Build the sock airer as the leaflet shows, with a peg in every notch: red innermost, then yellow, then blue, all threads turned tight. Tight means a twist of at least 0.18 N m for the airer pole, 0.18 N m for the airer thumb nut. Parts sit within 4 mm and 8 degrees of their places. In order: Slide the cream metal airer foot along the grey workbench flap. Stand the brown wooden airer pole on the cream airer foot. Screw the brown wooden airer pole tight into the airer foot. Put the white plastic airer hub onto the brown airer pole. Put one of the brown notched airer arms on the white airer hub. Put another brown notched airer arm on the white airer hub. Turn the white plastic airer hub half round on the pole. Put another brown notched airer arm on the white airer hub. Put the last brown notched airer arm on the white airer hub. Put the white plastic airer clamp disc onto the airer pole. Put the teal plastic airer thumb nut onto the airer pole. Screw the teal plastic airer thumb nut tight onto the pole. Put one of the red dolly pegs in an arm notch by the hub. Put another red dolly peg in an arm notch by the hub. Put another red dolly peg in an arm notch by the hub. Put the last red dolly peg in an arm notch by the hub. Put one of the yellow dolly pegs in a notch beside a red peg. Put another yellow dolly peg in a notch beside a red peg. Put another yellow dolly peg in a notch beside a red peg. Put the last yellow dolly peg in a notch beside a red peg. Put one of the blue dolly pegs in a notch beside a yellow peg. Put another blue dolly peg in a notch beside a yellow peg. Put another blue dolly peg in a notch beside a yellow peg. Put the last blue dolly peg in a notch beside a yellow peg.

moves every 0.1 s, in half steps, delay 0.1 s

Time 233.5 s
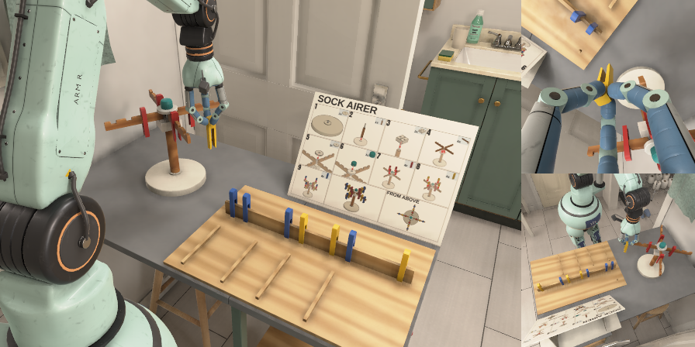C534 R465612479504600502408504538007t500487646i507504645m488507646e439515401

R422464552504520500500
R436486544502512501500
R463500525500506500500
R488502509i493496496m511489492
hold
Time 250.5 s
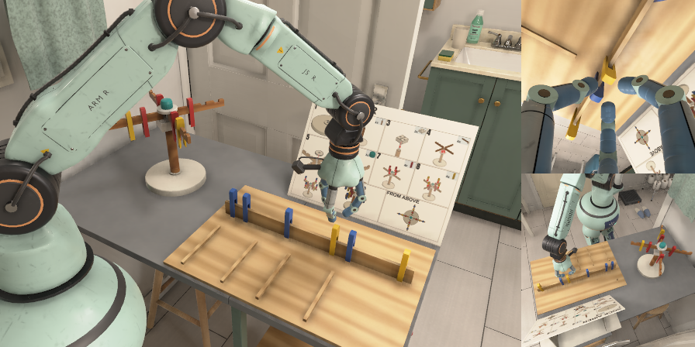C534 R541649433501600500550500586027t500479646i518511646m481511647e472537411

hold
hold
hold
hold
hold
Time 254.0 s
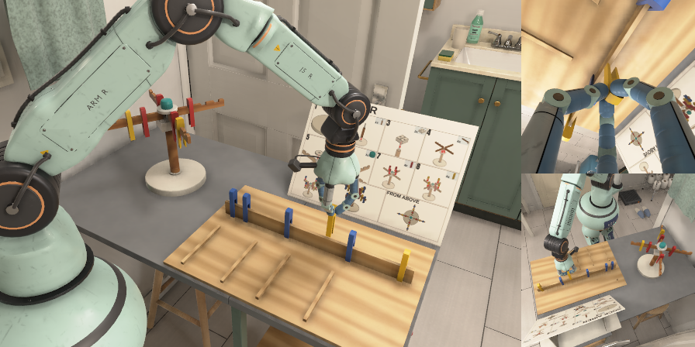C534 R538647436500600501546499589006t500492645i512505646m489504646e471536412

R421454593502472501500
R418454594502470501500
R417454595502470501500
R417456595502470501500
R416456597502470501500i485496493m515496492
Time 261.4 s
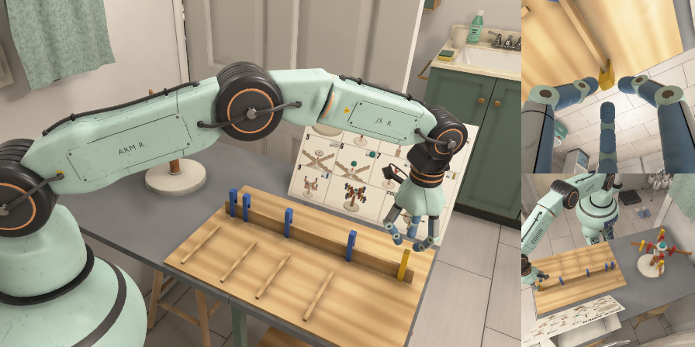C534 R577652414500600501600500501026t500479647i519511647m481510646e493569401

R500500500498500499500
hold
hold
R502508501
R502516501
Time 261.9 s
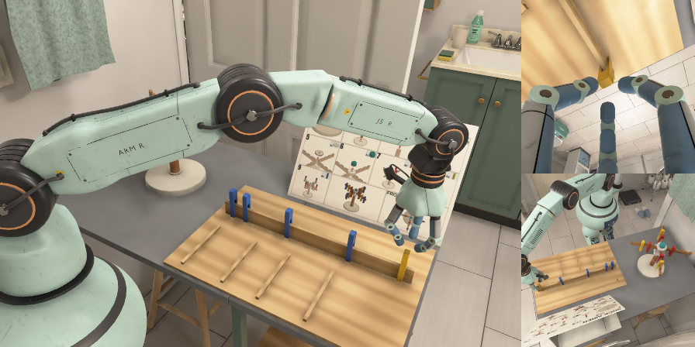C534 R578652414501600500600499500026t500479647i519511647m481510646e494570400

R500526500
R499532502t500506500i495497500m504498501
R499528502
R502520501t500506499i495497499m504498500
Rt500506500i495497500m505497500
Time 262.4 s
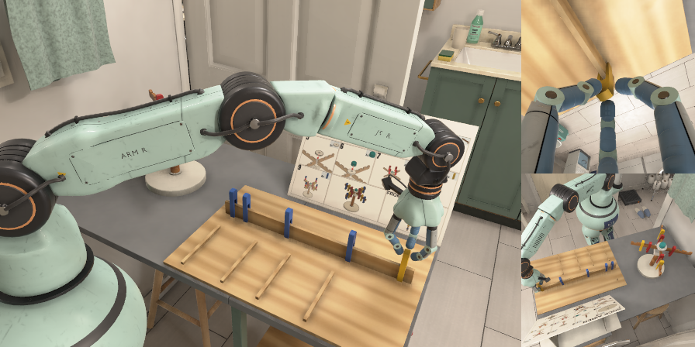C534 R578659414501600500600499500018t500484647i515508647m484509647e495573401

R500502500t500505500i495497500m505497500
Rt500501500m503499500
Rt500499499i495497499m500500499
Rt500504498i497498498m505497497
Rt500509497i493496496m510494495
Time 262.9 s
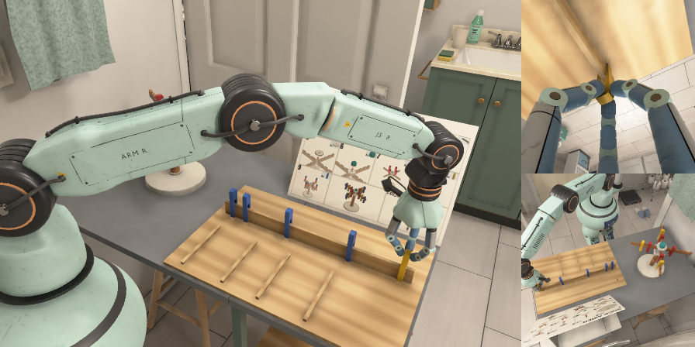C534 R578660414501600500600499500011t500486647i509505647m486508647e495574401

Rt500512495i490495494m514491493
hold
R500498500i490494494m512490493
R500490500
R500478500t500508496i493496495m509490494
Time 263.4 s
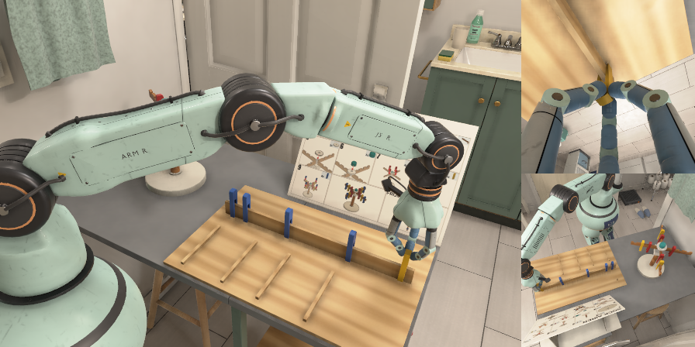C534 R578660414501600500600499500007t500489647i508504646m488508647e495574401

R500456500i493496496
R497438501500502500500
R487428511502504501500
R472430525501504503500
R447440543499506502500
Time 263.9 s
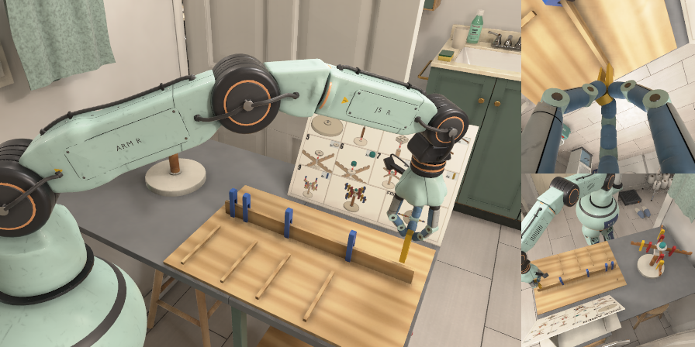C534 R576645416501600501600499498007t500488647i508504646m488508647e492566401

R425448561499508502500
R410456575499508502500t500510495i492496495m511489493
R402462582499510502500t500511494i491495494m512488492
R398462584501510503500t500512494i489494494m513487491
R398464584501510503500i490494494
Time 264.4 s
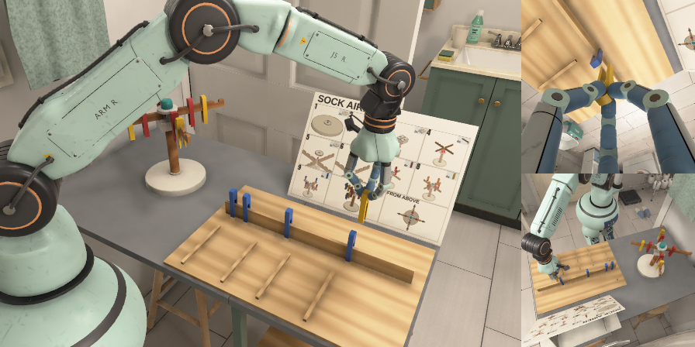C534 R553633434500600500600500490007t500489646i507504645m488508647e477542409

R398464584500510504500
R400464585498510503500
R400464585499510502500
R400464585501510503500
R398464584501510503500
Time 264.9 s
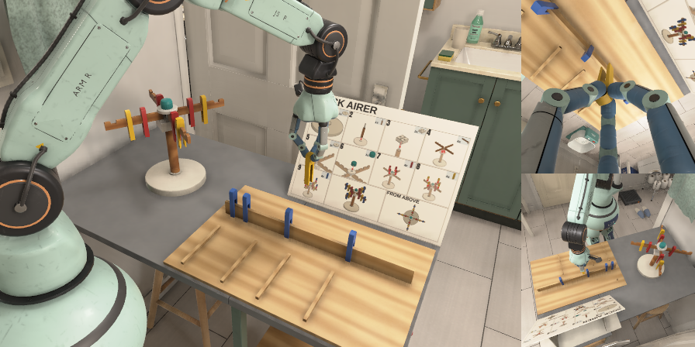C534 R525623457499600499598501481007t500488647i507504645m488507647e458527417

R398464584501510503500
R400464585501510503500i491495495m513487491
R401464584498508503500
R400464585498508503500
R399464587501510503500
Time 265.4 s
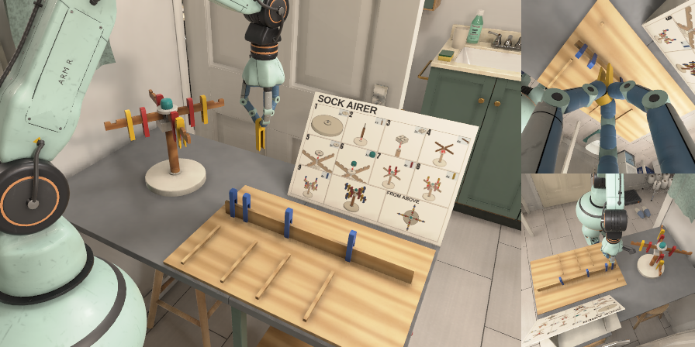C534 R497613479498600498596502473007t500488647i507504646m488507647e442520423

R401464584501510503500
R398464584501510503500
R397464586499510502500
R401466584499510502500t499512494i492496495m513486491
R400466585501510503500
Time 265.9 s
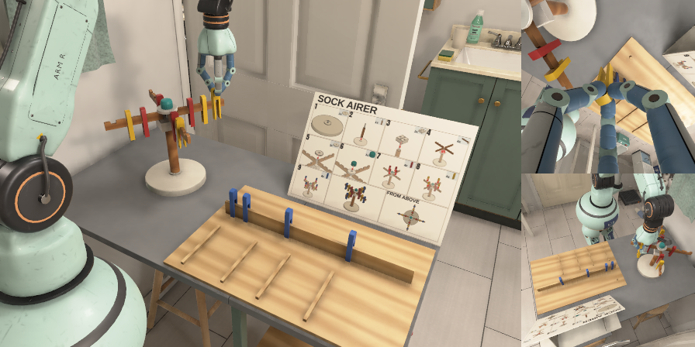C534 R469603502497600498593502464007t500488647i507504646m488507647e430519429

R400466585501510503500
R401464584499510502500
R401466584499510502500t499512494i493495496
R407474578500510500500
R415486571502508501500
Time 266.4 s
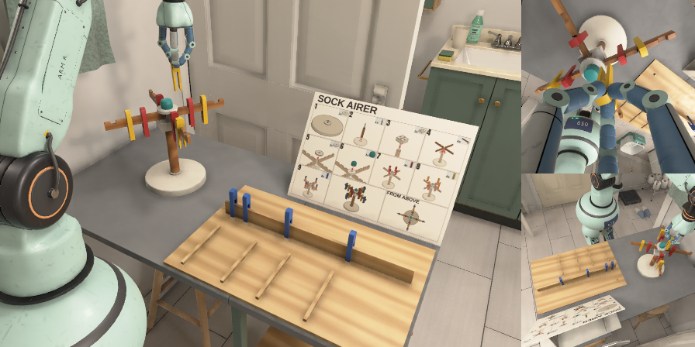C534 R441593525496600497589503455007t500488647i507504645m487507647e422525441

R428504560501508503500
R444520549499508502500
R462536534500506500500t499513493i494496496
R474548522502504501500
R487544511
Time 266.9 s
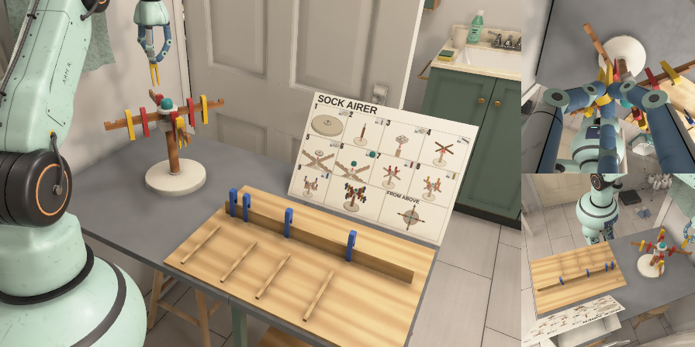C534 R425598538495600497586503449007t500488647i507504646m487507647e416535453

R496532502
R500516500500502500500
hold
Rt499513494i495496497
Rt499513493
Rt499513493
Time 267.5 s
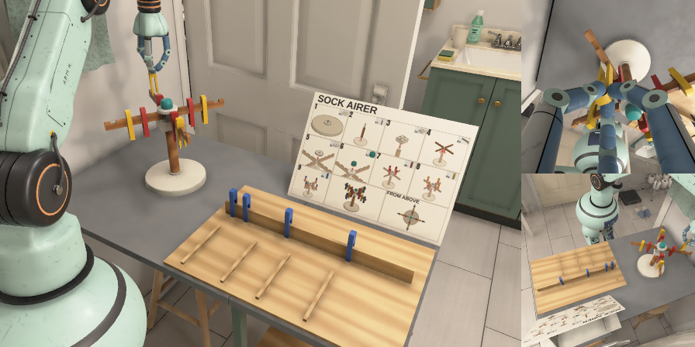C534 R424604538495600497585503448007t500488647i507504646m487507647e415536454

R500502500500496500500t499513493
R500504500498492499500t499513493
R502510501497490501500t499513493i496496497
R501514503497488501500t499513493m514487490
R501520503497492501500t499513493
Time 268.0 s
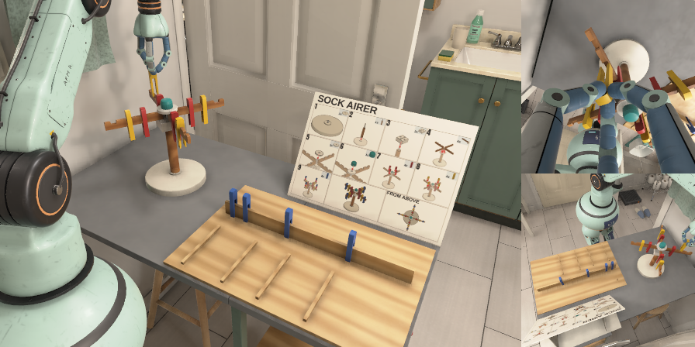C534 R424605539495600496588503453007t500488647i507504646m487507647e415537455

R500526500498496499500t499513493
R500534500t499513493
R498542499t499513493
R500546500t499513493
R500544500t499513493m514486490
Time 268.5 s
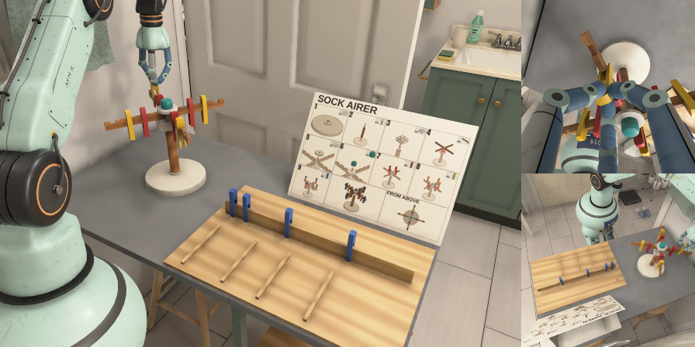C534 R424614539496600495590502456007t500489647i508504646m487507647e415539456

R500534500t499513493
R500522500t499513493
Rt499513493
Rt499513493
R500500500t499513493
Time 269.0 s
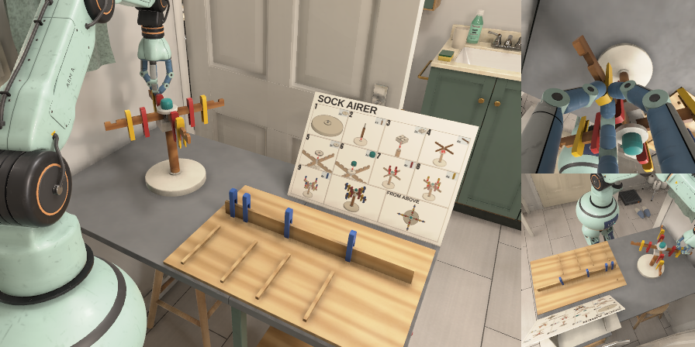C534 R424621539496600495590502456007t500489646i508504646m487507647e416541457

Rt499513493
Rt499510495i497497498m511490493
R500502500t500503498i499499499m504496498
Rt500499500i501501500m499500500
R502492501t500497500i503502500m497501500
R502480501t500495500i504503500m496502500
R503462499t500491499i509505500m493504499
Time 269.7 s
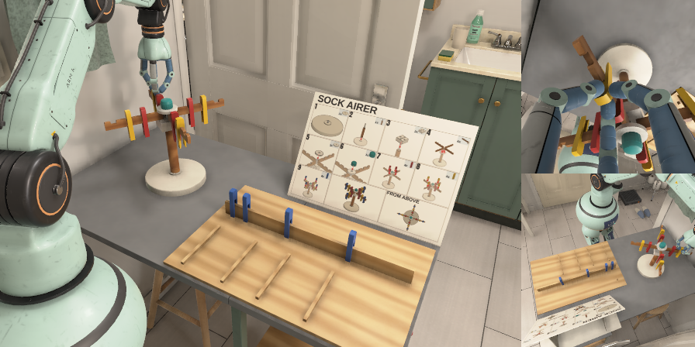C534 R424620539496600495590502456012t500486647i509505646m485508647e416541457

R504446498500498500500t500493500i508505501m495503500
R509440492502494501500t500496500m498502500
R519448483502492501500
R531462470502492501500
R540480459500490500500
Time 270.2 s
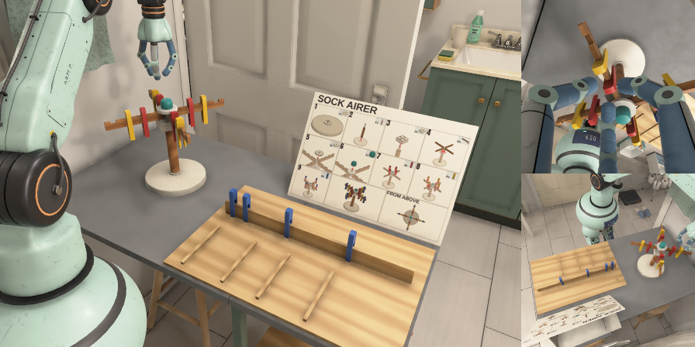C534 R427606536495600496591503460027t500478647i518510646m481511647e416537454

R554498446500490500500i501500500
R564516438502490501500m500499500
R575532426502490501500
R582544418502488501500
R584550415502488501500
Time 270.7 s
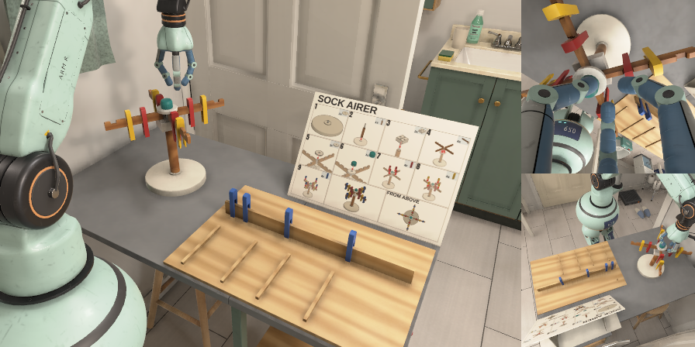C534 R445610519495600497595504469027t500478647i518510646m481511647e422526442

R584550415503488499500
R586550416501490498500
R585548417501490498500
R585550417501488498500
R584550415502488497500
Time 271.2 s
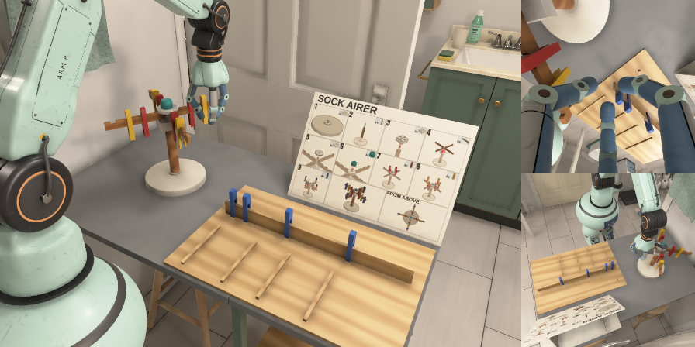C534 R469624496495600499598505479027t500478647i518510646m481510647e430521432

R584550415502490497500
R583550416502490497500
R585550417499490497500
R586550416499490497500
R586552416500490496500
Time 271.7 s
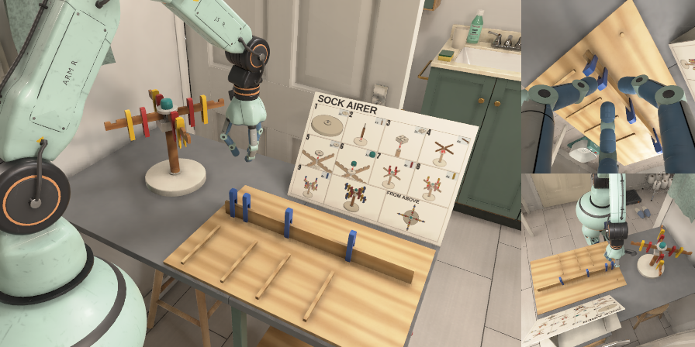C534 R492638474497600500599503489027t500478647i518510646m481510647e442522426

R586552416500490496500
R581548420500490496500
R575542426500490496500
R555532444499492497500
R534522464499496497500
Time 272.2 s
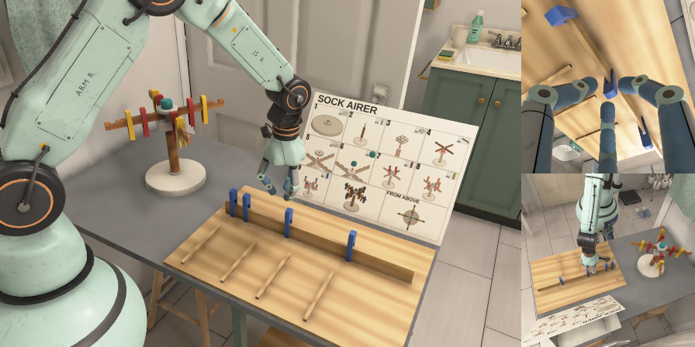C534 R514650452499600501600501499027t500478647i518510646m481510647e457528421

R515510486
hold
R500498500498500499500
hold
hold
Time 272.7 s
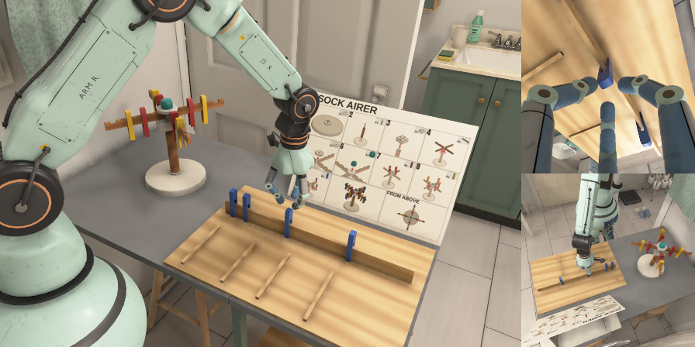C534 R517652449500600500600500500027t500478647i518510646m481510647e460530420

R500506500
R500516500
R502526501
R502532501t500505500i496498500m505498500
R500528500
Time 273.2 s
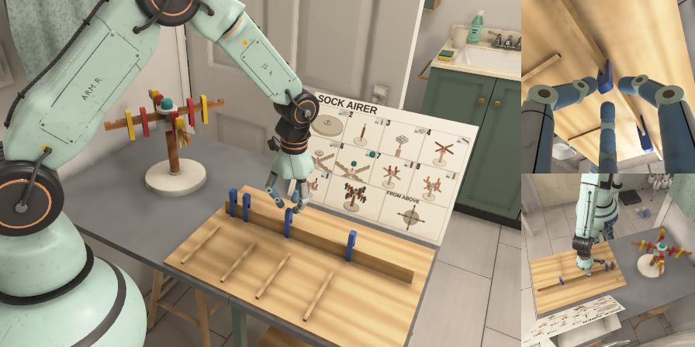C534 R517656449500600500600500500027t500478647i518510646m481510647e462532421

R499518502t500505500i496498500m506497500
R499510502t500505500i496498500m505497499
Rt500505500i496498500m505497499
Rt500505500i496498500m505497500
Rt500499500i496497500m500499500
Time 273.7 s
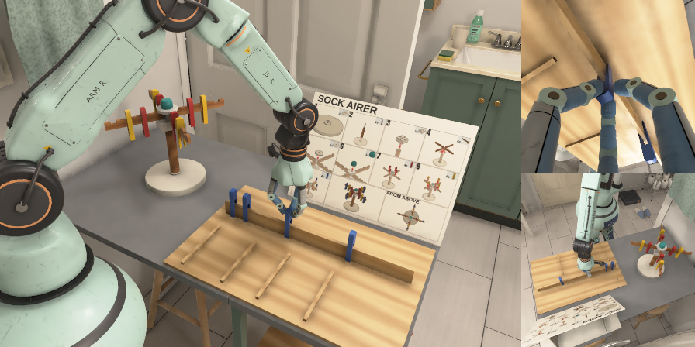C534 R517660449500600500600500500013t500486647i513507647m488508647e464534422

Rt500499499i496497500
Ri495497500
Rt500502499i499500499m503498498
Rt500506498i496498497m508496496
R500498500t500509497i493496495m512494495
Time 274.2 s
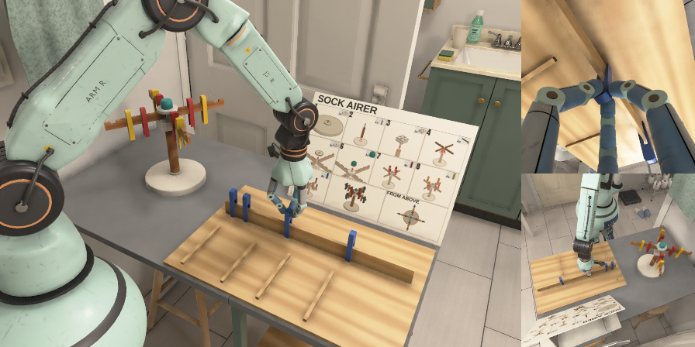C534 R517660449500600500600500500010t500485647i509505647m487507647e463534422

R500490500t500509496i491495495m511493494
R500476500
R500456500
R495438501500502500500m508492495
R467426518502510501500i493496496
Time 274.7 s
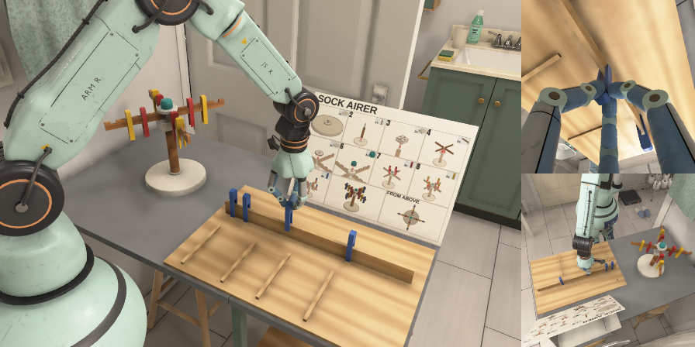C534 R517653449500600500600500500007t500487646i508504646m490508646e461531421

R432422537501516503500
R412422548498520503500i492496495m509491494
R404422553498524503500t500509495i491495494m510490493
R402424557500526504500t500510495i490495494m511489492
R401424556500526504500t500511495m512489492
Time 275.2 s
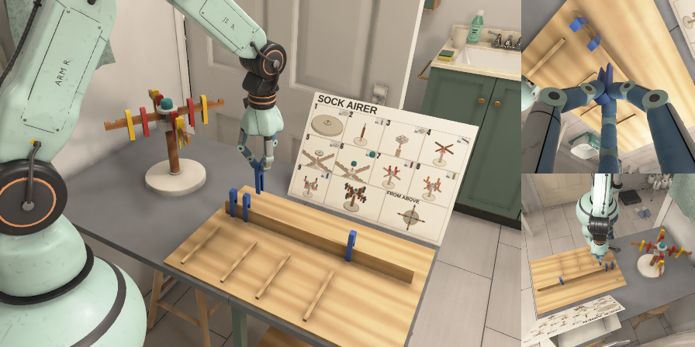C534 R497632460499600500598501482006t500486646i507504645m490507646e444519418

R402424554497524505500i490495494
R402424554497524505500m512489492
R401424556498524503500
R403426555496524502500
R406432554496524502500
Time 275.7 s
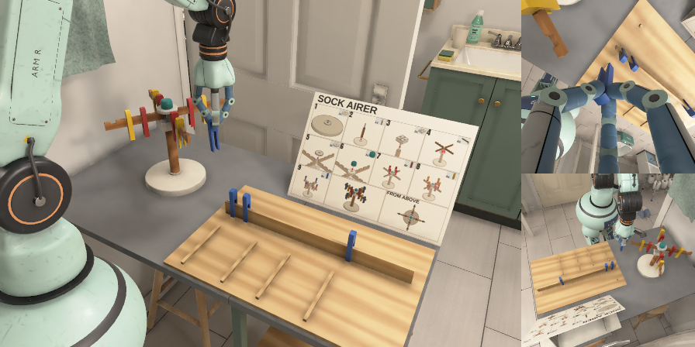C534 R470611475497600499592502460006t500487646i507504645m490507646e425510414

R416446549498522503500
R444478532498514503500m511488492
R475508515498506503500
R494514506
Rt500508496i496498498m507490495
